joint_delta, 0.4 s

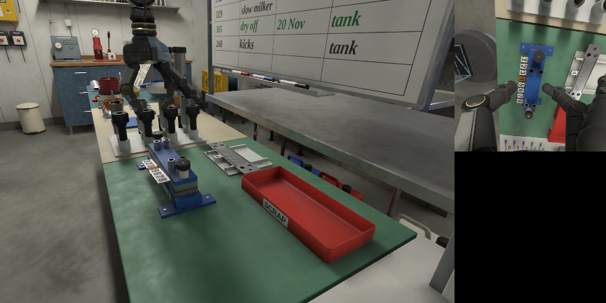R joints -18 48 -14 114 29 21 -15, 642 69 215, 0 0 -100, 100 -7 0, 50, tips 0 -39 176, 30 125 157, 0 34 178, -30 125 157. Torso joints 748. Base. Camera 386 -614 380, 56 73 -40, 80 -60 1

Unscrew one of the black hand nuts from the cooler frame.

R454539486462546504550499t500502500i500500501m500501500r500500500 T502 B500500500
